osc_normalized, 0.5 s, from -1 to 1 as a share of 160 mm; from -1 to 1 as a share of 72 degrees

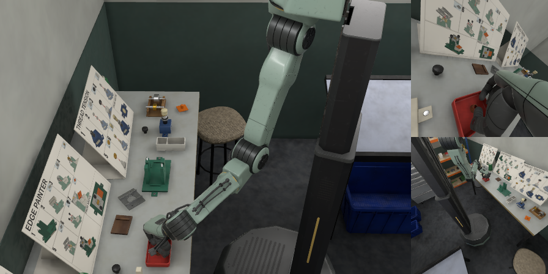R 362 432 30, 0 0 -100, 85 -53 0, 9, tips 22 36 129, 24 76 131, 8 52 89, -13 48 79. Base. Camera -103 1222 1313, 26 -70 -66, -94 -34 -1

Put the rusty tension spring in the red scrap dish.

[-0.046, -0.073, 0.632, -0.003, -0.001, 0.273, 0.44, -0.010, -0.101, 0.028, -0.018, 0.095, 0.023, 0.000, 0.000, 0.000, 0.000, 0.000, 0.000, 0.000, 0.000, 0.000]
